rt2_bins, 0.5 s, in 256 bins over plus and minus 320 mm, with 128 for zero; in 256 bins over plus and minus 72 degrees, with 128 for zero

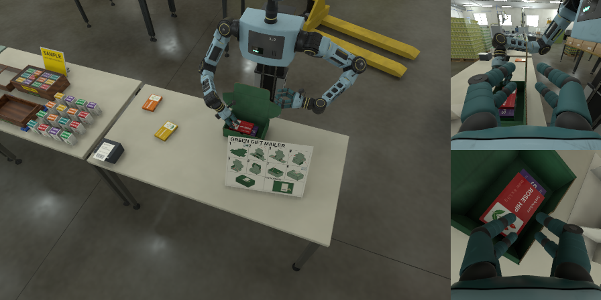R 421 -70 911, -10 55 -83, 76 58 30, 30, tips 18 -22 131, 19 23 131, -19 23 131, -19 -23 131. L 298 142 1083, 1 -100 0, -100 -1 2, 31, tips 19 24 131, 19 -24 131, -19 -24 131, -19 24 131. Base. Camera 1399 321 2190, -51 -24 -83, -37 93 -4

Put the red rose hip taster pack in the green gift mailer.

0 141 119 131 130 160 77 187 128 128 128 128 128 128 128 128 128 128 128 128 128 128 128 128 128 128 183 128 128 128 128 128 128 128 128 128 128 128 128 128 128 128
